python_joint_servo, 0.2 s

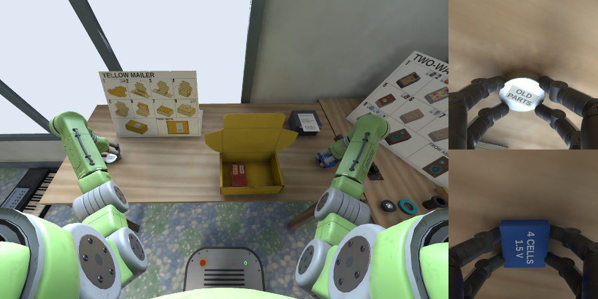R joints 35 6 57 42 50 -124 -96, 515 -463 17, 13 4 -99, -28 96 0, 47, tips 18 -29 146, 18 34 146, -18 33 147, -18 -30 146. L joints 37 15 47 44 43 -120 -65, 525 516 22, 13 5 -99, -35 94 0, 36, tips 20 24 145, 18 -28 146, -18 -25 146, -18 23 145. Torso joints 653. Base. Head 0 55. Camera 105 0 689, 57 0 -82, 0 -100 0
right.servo_j([0.604, 0.100, 0.986, 0.739, 0.864, -2.160, -1.681])
right.gripper.move(0.047)
right.move_thumb(0.018, -0.029, 0.146)
right.move_index(0.018, 0.034, 0.146)
right.move_middle(-0.018, 0.033, 0.147)
right.move_ring(-0.018, -0.030, 0.146)
left.servo_j([0.641, 0.253, 0.816, 0.763, 0.747, -2.086, -1.139])
left.gripper.move(0.036)
left.move_thumb(0.020, 0.024, 0.145)
left.move_index(0.018, -0.028, 0.146)
left.move_middle(-0.018, -0.025, 0.146)
left.move_ring(-0.018, 0.023, 0.145)
torso.move(0.653)
base.move(0.000, 0.000, 0.000)
head.move(0.002, 0.961)

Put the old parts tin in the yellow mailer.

right.servo_j([0.603, 0.098, 0.986, 0.742, 0.862, -2.158, -1.682])
right.gripper.move(0.032)
right.move_thumb(0.018, 0.005, 0.131)
right.move_index(0.018, -0.016, 0.122)
right.move_middle(-0.018, -0.018, 0.120)
right.move_ring(-0.018, 0.019, 0.120)
left.servo_j([0.641, 0.258, 0.809, 0.756, 0.745, -2.084, -1.141])
left.gripper.move(0.021)
left.move_thumb(0.018, -0.009, 0.128)
left.move_index(0.018, 0.020, 0.120)
left.move_middle(-0.018, 0.019, 0.121)
left.move_ring(-0.018, -0.020, 0.121)
